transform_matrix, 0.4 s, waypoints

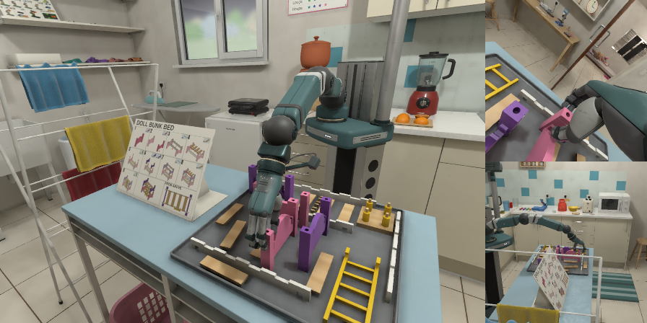R 651 527 103, -4 4 -100, 81 59 0, 42, tips 15 18 124, 21 75 125, 4 76 125. Base. Camera 850 930 462, -32 -87 -37, -93 36 -4
matrix: -0.588 0.808 -0.036 0.651 0.807 0.589 0.044 0.527 0.056 -0.003 -0.998 0.103; gripper: 0.042; thumb: 0.015 0.018 0.124; index: 0.021 0.075 0.125; middle: 0.004 0.076 0.125
base: 0.000 0.000 0.000

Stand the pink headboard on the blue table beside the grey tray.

matrix: -0.588 0.808 -0.035 0.650 0.807 0.589 0.045 0.527 0.057 -0.002 -0.998 0.101; gripper: 0.033; thumb: 0.015 0.023 0.124; index: 0.021 0.071 0.125; middle: 0.004 0.071 0.125
base: 0.000 0.000 -0.001
